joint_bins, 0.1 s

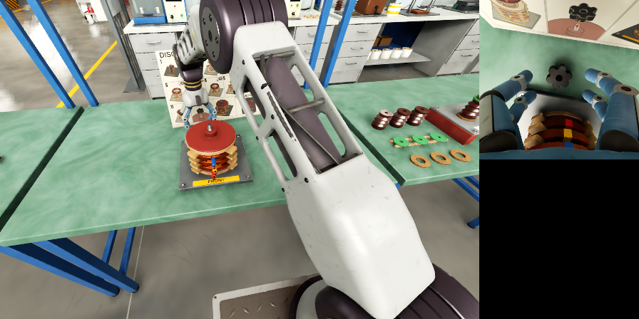R joints -18 55 63 0 63 93, 971 221 906, 0 -1 -100, 26 -97 1, 77, tips 19 -47 146, 18 46 146, -18 46 146, -18 -47 146. Torso joints 402. Base. Camera 295 176 1374, 68 -12 -72, -17 -99 0

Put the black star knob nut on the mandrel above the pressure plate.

128 128 128 128 128 128 157 128 128 128 128 128 128 128 128 128 128 128 128 128 128 128 128
